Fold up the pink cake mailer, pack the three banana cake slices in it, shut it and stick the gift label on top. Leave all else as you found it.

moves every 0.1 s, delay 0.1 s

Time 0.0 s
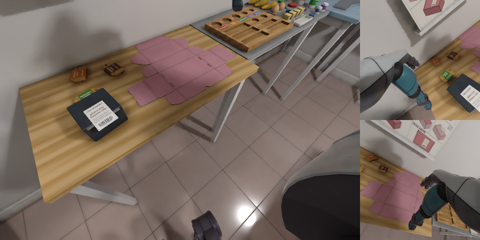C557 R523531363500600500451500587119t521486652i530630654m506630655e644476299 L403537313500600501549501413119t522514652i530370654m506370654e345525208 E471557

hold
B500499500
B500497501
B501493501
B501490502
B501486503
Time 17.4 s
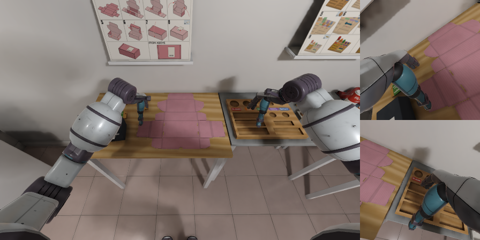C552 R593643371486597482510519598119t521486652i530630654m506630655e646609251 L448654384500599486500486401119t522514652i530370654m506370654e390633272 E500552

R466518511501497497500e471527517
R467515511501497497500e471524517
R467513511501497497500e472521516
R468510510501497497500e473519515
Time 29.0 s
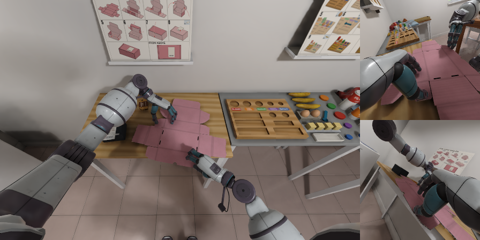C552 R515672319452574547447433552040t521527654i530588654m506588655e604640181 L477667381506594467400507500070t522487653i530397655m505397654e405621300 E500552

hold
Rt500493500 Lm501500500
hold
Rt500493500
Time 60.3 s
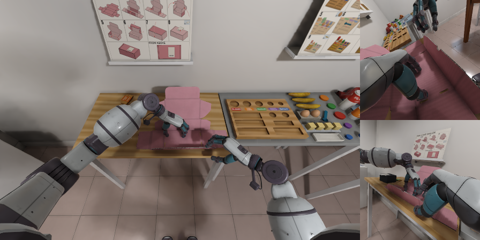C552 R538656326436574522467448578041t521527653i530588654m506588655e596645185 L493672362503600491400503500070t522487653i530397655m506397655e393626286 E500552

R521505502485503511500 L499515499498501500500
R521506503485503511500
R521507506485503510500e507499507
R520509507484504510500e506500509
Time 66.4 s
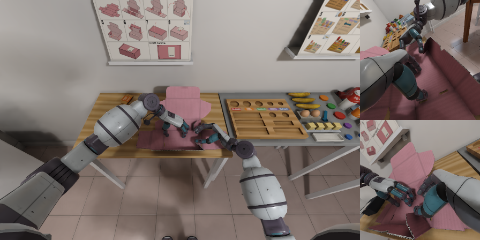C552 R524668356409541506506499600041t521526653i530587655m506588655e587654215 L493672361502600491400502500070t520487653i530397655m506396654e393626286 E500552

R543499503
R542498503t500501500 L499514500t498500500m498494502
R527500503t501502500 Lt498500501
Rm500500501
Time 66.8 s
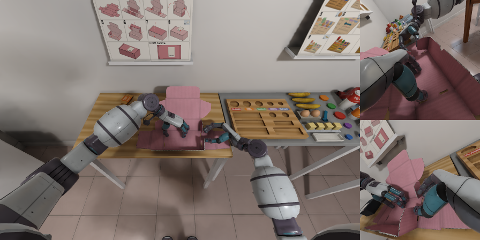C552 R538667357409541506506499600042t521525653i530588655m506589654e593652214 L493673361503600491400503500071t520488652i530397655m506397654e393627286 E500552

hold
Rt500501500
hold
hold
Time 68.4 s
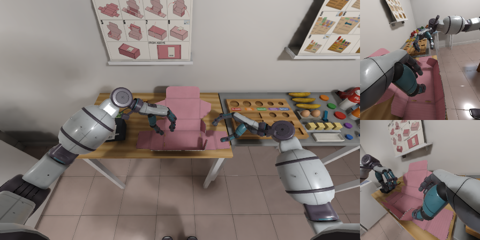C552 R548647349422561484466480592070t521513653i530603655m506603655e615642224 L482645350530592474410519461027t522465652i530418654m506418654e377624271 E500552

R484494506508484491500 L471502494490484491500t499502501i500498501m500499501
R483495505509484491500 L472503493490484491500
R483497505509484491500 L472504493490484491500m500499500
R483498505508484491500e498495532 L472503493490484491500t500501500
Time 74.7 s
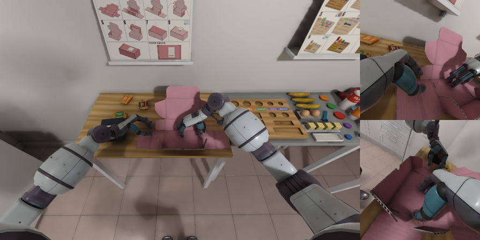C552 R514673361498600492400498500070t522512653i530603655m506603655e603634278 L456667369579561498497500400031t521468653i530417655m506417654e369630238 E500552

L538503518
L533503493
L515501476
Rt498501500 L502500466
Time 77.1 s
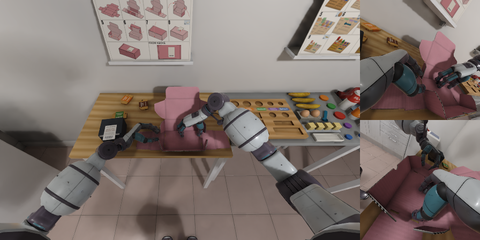C552 R514673361498600492400498499070t521512653i530603655m506603655e603634279 L467667357591541508509500400030t521468653i530417654m506417654e374635222 E500552

hold
L500502501
Rm499501501 L500503500
hold
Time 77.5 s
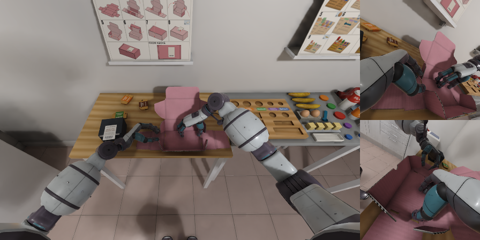C552 R514673361498600492400498499070t521512653i530603655m506603655e603634279 L467667357591541508509500400030t521467653i530417654m506417654e375635222 E500552

hold
Rt500503500
hold
R501507500 L497500498501501501500
R501497500 L489497492506504503500
R499492494500500501500 L484495488511506505500
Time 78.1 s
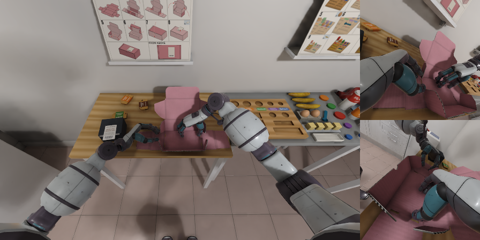C552 R514673361497600492400497499070t521513653i530603655m506603655e603634278 L466667356591541508509501400029t521467653i530417654m506417654e374635222 E500552

R494492483502501500500t500501500e504506486 L483493486514508506500t500501500
R490497471503502499500t500499500m500499499 L486494486514509507500
R489501466504503499500t500498500m501499499 L488495485514510508500
R489500467505503499500 L488494487515510507500
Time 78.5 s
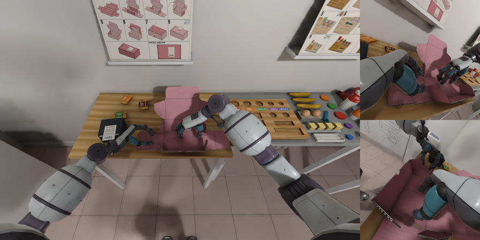C552 R512671354498600494400498501068t521515653i530603655m505604655e604635273 L460665350587548507498518402030t521467653i530417654m506417654e372633215 E500552

R489502468504503499500 L488496487515509507500
R490503469503502500500 L487496487515509507500
R494502472 L487496486514509507500
R497502474500501500500 L487496485514510507500
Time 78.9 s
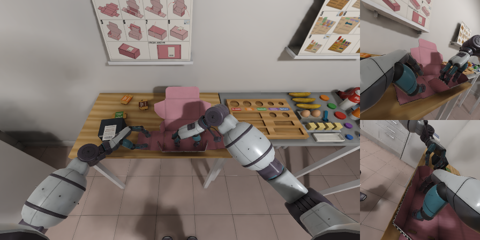C552 R508670342499600500400499505069t521513653i530603655m506603655e608638263 L455662345582556508483538409030t521467653i530417654m506417654e375634209 E500552

R498502476 L488496485514510507500
R499502476 L488496486515510507500
R499502476 L488496485515509508500
R499502476 L488497484514509508500
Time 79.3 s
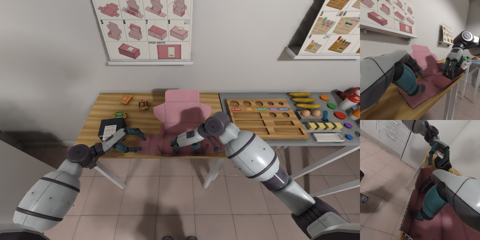C552 R507671332499600501400499506070t521513653i529603655m506603655e611639256 L449661339577563510467553422030t521467653i530417654m506417654e376635206 E500552

R498501475e504503482 L488496484514510507500
R501501485499503500500 L487498484514510507500
R507501505497508501500 L487501484514510507500
R513501522496513502500 L487504485514509507500
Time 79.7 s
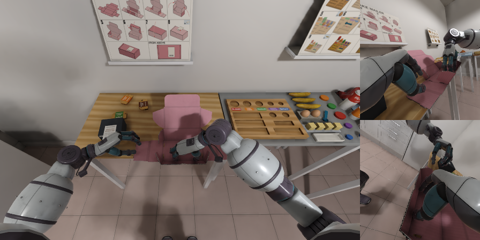C552 R507671323499600501400498507070t521513653i530603655m506603655e613640249 L444659333571569514451563440030t521467653i530417654m506417654e376634202 E500552

R514500529496515502500 L489507487514509508500
R514500528496515502500 L491511488514510508500e499498497
R514499528496514502500 L493515489515510508500
R512502523496512501500 L494520492514509507500
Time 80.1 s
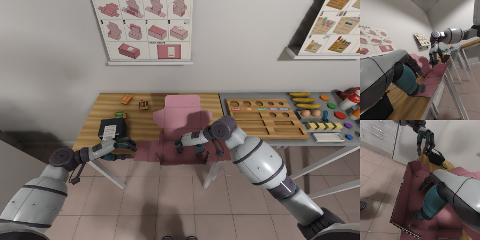C552 R512671333495600495404497526070t521513653i530603655m506603655e612640249 L439662328566573521438568461030t521467653i530417654m506417654e376633199 E500552

R506508512 L495525493512508507500
R502512503500502500500 L496522496509507505500
R500513500 L497513498
R500512499 L499504499501501501500
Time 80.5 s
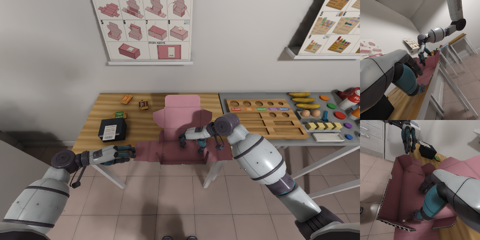C552 R515673339493599492407497536070t521513653i530603655m506603655e611641250 L436671325562574527428567481030t521467653i530417654m506417654e379635199 E500552

R501512499
hold
hold
hold
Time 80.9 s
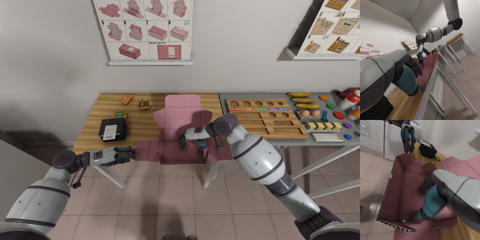C552 R515674340495600493407498537070t521513653i530603655m506603654e611641251 L436672325561574527427566482030t521467653i530417654m506417654e379636200 E500552

Rt500500501m499500501
hold
L501498502
hold
hold
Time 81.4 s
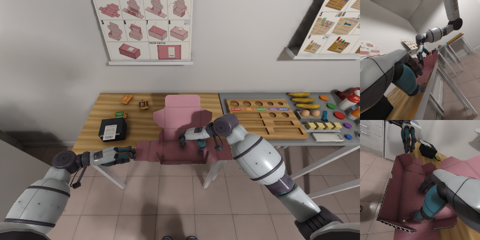C552 R515673340495600493407498537070t521513653i530603655m506603654e611641251 L436671325561574527427566482030t521467653i530417654m506417654e379635200 E500552

hold
L503505504
L506511507
Rm500501501 L509515508
L511514507
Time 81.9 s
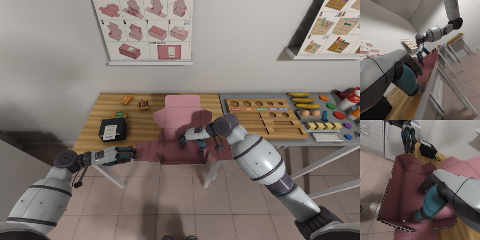C552 R515673340495600493407498536070t521513653i530603655m506603654e611641251 L437673326561574527428566482030t521467653i530417654m506417654e380636202 E500552

Rt501500500 L520509505e506505504
L529500503
L524483502
L512467503
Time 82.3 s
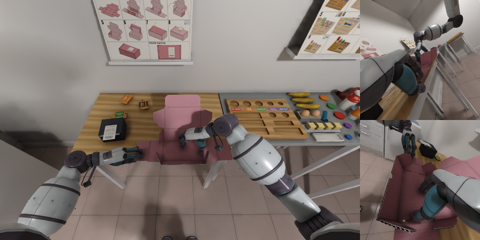C552 R515673340495600493407498536070t521513653i530603655m506603654e611641251 L445677328561574527427566482030t521467653i530417654m506417654e383639203 E500552

L508459508500504500500
L513458513500509500500
L521461517500511500500t500499500
Rm499501501 L527464517501510501500
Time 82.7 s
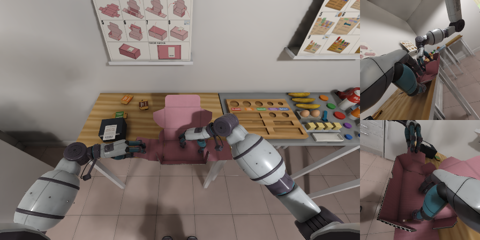C552 R515673340495600493407498536070t521513653i530603655m506603654e611641251 L450662330562575524426566486031t521468653i530417654m506417654e379637209 E500552

Rt500500501 L533469515501508501500
L536472514501506502500
L540478512500504502500
L541483511500503501500t500498499e507504529
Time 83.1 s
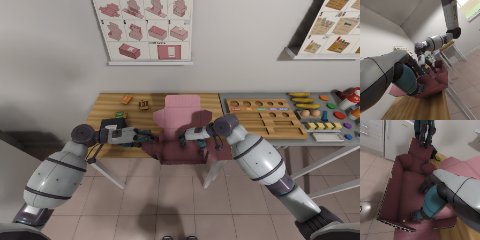C552 R515673340495600493407498536070t521513653i530603655m506603654e611641251 L463649336563576517424564496031t521468653i530417654m506417654e377637224 E500552

L541491508499502501500e510506523
Rt501500500 L536496506
L524499503500500501500t500498500
L506500501
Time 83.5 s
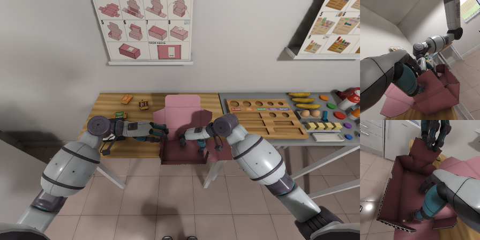C552 R515673340495600493407498536070t521513654i530603655m506603654e611641251 L479644338562578514422562497030t522467653i530417654m506417654e381639234 E500552

L479497501t499498500
L458495500
Rm500501501 L446495500
Rt501499500 L445497501500500499500
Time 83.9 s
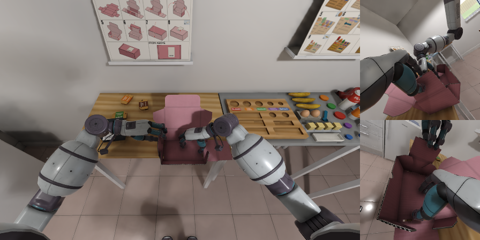C552 R515673340495600493407498536070t521513653i530603655m506603654e611641251 L473642338561578515421562498029t521466653i530417654m506417654e378637232 E500552

L446502501500500497500t500501500
L446508501500501494500
L446512501500501492500
L449512502501501492500
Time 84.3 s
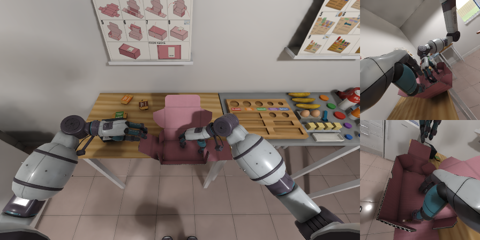C552 R515673340495600493407497536070t522513653i530603655m506603654e611641251 L451643338564575515424565498029t521467653i530417654m506417654e372633226 E500552

L467509501500501495500
Rt500500501m499502501 L487504502
L499501502500500500500t501500500
hold
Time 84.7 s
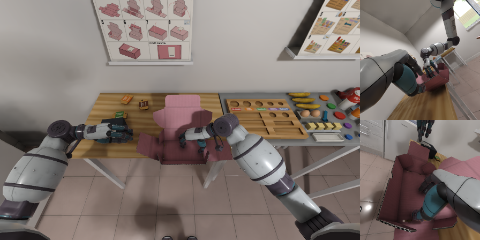C552 R515673340495600493407497536070t521512653i530603655m506603654e612641251 L437645338571569515430571499030t521467653i530417654m506417654e372633224 E500552

hold
hold
hold
L500502502
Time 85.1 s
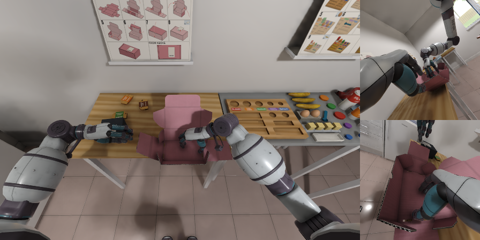C552 R515673340495600493407498536070t521513654i530603655m506603655e611641251 L437645338570569516430571499030t521467653i530417654m506417654e372633224 E500552

hold
Rt501499500
hold
hold
L493518501t500504500i500495500m500496500
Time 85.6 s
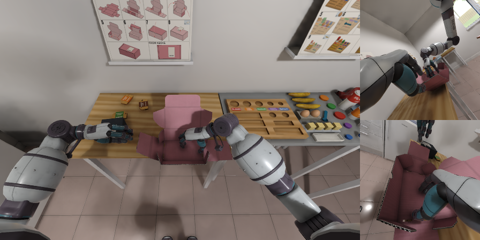C552 R515673340495600493407498536070t521513653i530603655m506603655e611641251 L437646338570569516430571499030t521467653i530417654m506417654e372633224 E500552

L488535500t500508500i500492500m500493500
L494543500499500501500e506506499
Rm500502501 L508537501499500502500m500496500e508506501
L526528501e512509502
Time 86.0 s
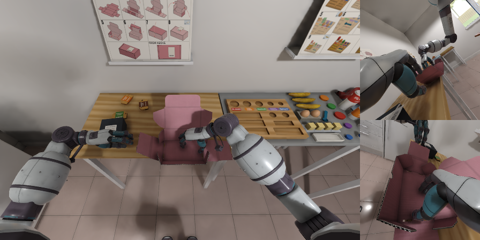C552 R515673339495600493407498536070t521513653i530603655m506603655e612640251 L435658337570570515430571499044t521474653i530410654m506410654e374634223 E500552

L538516502
L540500501
Rm499503501 L534485501
Rt500499500 L530478501500500501500
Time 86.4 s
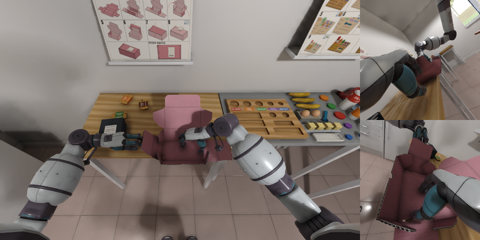C552 R515673339495600493407498536070t522513653i530603655m506603655e611641251 L448662338569571515429570499045t521475653i530409654m506409654e379638224 E500552

L531478501
L532479501500500501500
L532481501500500501500
L530488502500500502500
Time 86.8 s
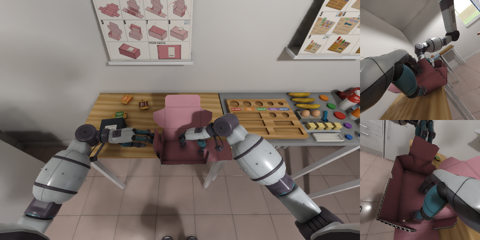C552 R515673340495600493407497536070t521513653i530603655m506603654e611641251 L461653338568572515427569499045t521475653i530409654m506409654e381639225 E500552

L529497501500500503500
L528502501500499504500
L527504501499499505500e502501507
L524508501499499508500i500499501
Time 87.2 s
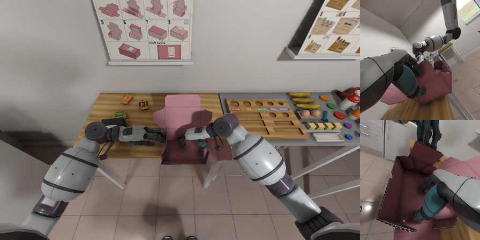C552 R515673340495600493407497536070t521513653i530603655m506603654e611641251 L473652338564575515424565498045t521475653i530410654m506409654e383641228 E500552

L520512501499499511500
L515514501499499513500
L510513501499499513500
Rt501499501 L506514501499499511500
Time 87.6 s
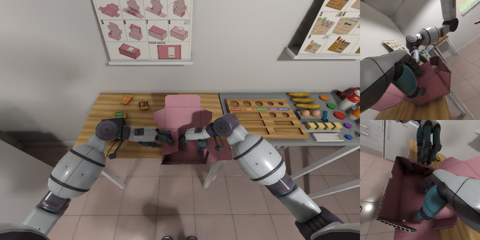C552 R515673340495600493407497536070t521513653i530603655m506603654e611641251 L479656338552584515415553496046t521475653i530408655m506409654e382640233 E500552

Rm500503501 L504516500499499509500
L502512501499499506500i500503499
hold
Li501506500
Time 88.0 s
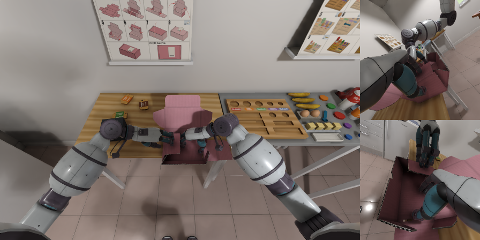C552 R515673340495600493407498537069t521513653i530603655m506604655e611641251 L480659338544588514411545494048t521475653i529405655m505408654e380638236 E500552

Li501507500
R500508499t501496500i500502500m500505500 Li501508500m501502501
R499490497t501491500i500506500m500509500
R499469494t502486500i500509500m500513500e503498502 Li501509500
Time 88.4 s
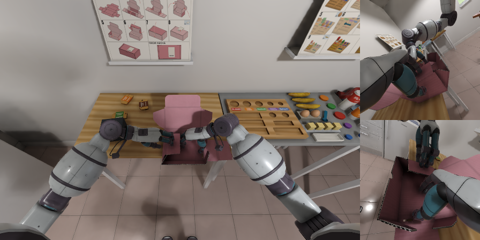C552 R515673339495600492407498537071t521513653i530604655m505605654e611640251 L480658338545588514412546494048t521475653i530405655m506408654e380638235 E500552

R497451493500501503500t501487500i500510500m501517500 Li500509500m500502501
R495446492499502505500t500492500i500509500m502520498 Li500509499
R499458493496505507500m502515498
R503469496493509510500t499499500m501501500 Li500507499m499499501
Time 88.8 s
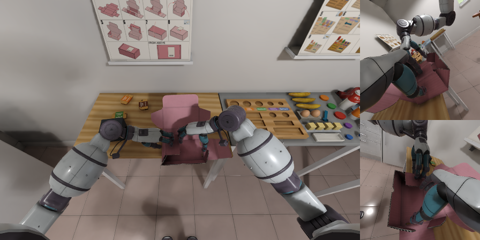C552 R515655336490599491409495541102t522498654i530616655m505624654e613639252 L480659338544588514411546494045t521475653i530409655m506410654e380639235 E500552

R509476496491512512500m500494501
R514479495490512512500m500493501
R521483495491512512500e507502474
R525490495491513512500m500498500e508501468 Lm500499501
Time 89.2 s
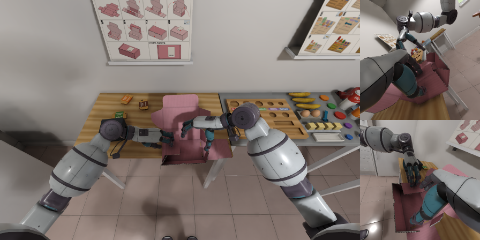C552 R518645334473595482418487556101t521497653i530618655m506620655e615639247 L480659338544589514411545494045t521475653i530409655m506410654e380638235 E500552

R529496495490513512500e508500464 Li499508499
R530499495490513511500e508499463
R531503495491513511500 Li499508498
R530506495491513511500 Li500508498
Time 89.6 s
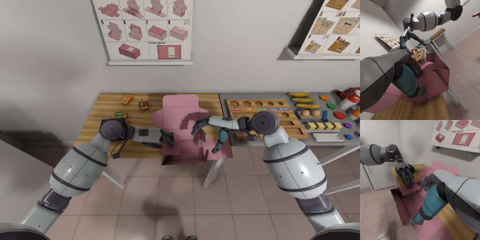C552 R529642332454586478432482572100t521497653i530618655m506619655e618639234 L480659338544589514411545494046t521475653i530409655m505409655e380638235 E500552

R530505496491512511500 Lm500499500
R530505495491512511500
R530506495491512512500
R529508495491513512500 Lm501499501
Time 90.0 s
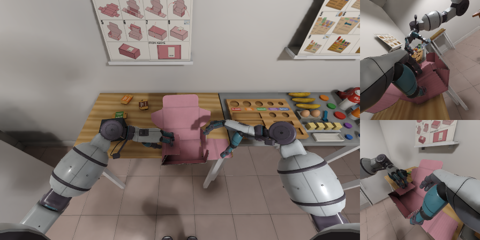C552 R540643329437575478449482584100t521497653i530618655m506618655e620639219 L480659338544589514411545494046t521475653i530409654m505409654e380639235 E500552

R527512497490513511500e489504469
R525517498490513511500
R520523499491512511500
R515527501491512511500
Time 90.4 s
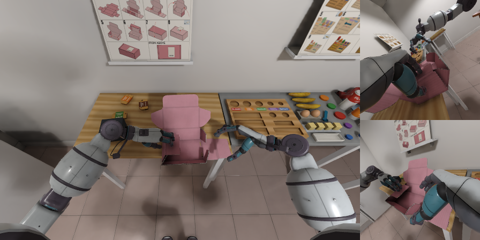C552 R551647328422560482468487594100t521497653i530618655m506618655e616640206 L480659338544589514411545494046t521475653i530409654m506408655e380639235 E500552

R508530502491513511500 Li500509499
R503531504491513511500
R498533506492511510500 Lm500501500
R493533511494509508500
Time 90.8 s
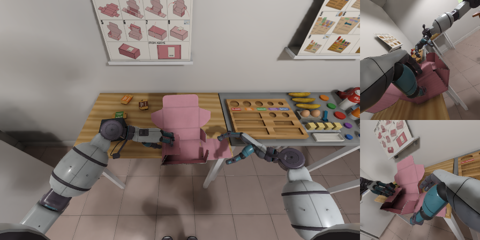C552 R553658330411545490486495599100t521497653i530618655m506618655e607644197 L480659338544589514411545494046t521475653i530409654m506408655e380639235 E500552

R481529521496506504500
R472522529
R478512523 Lm499501500
hold
